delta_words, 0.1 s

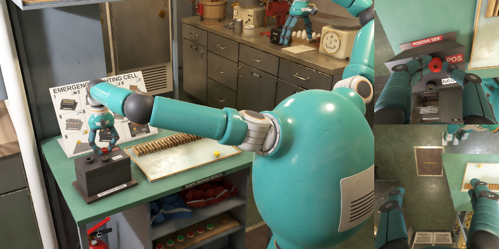R 434 386 1537, 0 100 0, -84 0 -55, 126, tips 0 -75 146, 12 74 147, -12 74 147. L -311 708 1228, 0 100 -1, 94 0 35, 17, tips 0 17 145, 12 -17 147, -12 -17 147. Base. Camera 843, -1 45 89, 100 1 0

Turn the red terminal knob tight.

R away 1 L right 1 down 1 cw 29 close 15t500487494i500510497m500512496 B500500500
